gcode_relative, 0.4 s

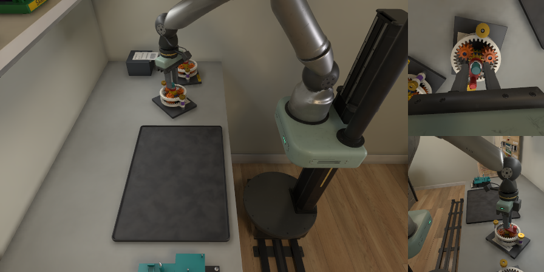R 564 -91 106, 0 0 -100, 57 82 0, 27. Base. Camera 441 762 662, 0 -71 -71, -100 0 1

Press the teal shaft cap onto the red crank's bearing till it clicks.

G91 G1 X0.1 Y0.0 Z9.1 A0.0 B0.0 C0.0 S25.0
